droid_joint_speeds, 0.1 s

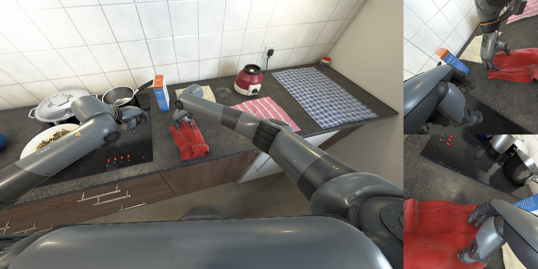R joints 59 13 -61 64 67 -65 -23, 595 75 925, -6 -23 -97, 22 95 -24, 59, tips 17 8 124, 27 84 125, 6 84 124, -16 85 121. L joints 4 71 -19 132 47 -59 32, 503 251 1046, 1 0 -100, -94 33 -1, 50, tips 16 -14 124, 27 -80 125, 6 -81 125, -16 -80 121. Torso joints 777. Base. Head -2 55. Camera 121 -3 1521, 57 -2 -82, -3 -100 0

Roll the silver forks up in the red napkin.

[-0.03, -0.03, 0.00, 0.10, 0.11, -0.04, -0.30, 0.36, 0.000, 0.000, 0.000, 0.000, 0.000, 0.000, 0.000, 0.000, 0.000, 0.000, 0.000, 0.000, 0.00, 0.00, 0.00, 0.00, 0.00, 0.00, 0.00, 0.48, 0.000, 0.000, 0.000, 0.000, 0.000, 0.000, 0.000, 0.000, 0.000, 0.000, 0.000, 0.000, 0.000, 0.000, 0.000, 0.00, 0.00, 0.00]
